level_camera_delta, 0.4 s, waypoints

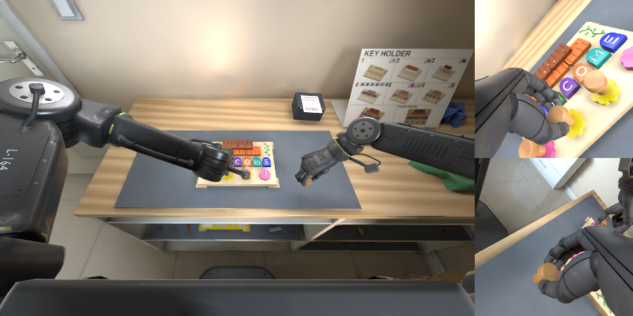R 220 491 271, 0 100 0, -97 0 -23, 19, tips 13 24 104, 20 55 105, 6 56 104, -8 34 50, -18 33 45. L -31 499 317, 0 100 0, -14 0 -99, 20, tips 12 -23 104, 19 -55 105, 5 -56 105, -9 -36 47, -18 -35 43. Base. Head 0 54. Camera 569, 0 81 59, 100 0 0

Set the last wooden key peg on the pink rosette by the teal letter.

R389493540501418500486t502520493i497489496m500490496r499501498l500501499 L500501500500500500485t503479493i498511497m499511495r500500500l500500500 B500500500
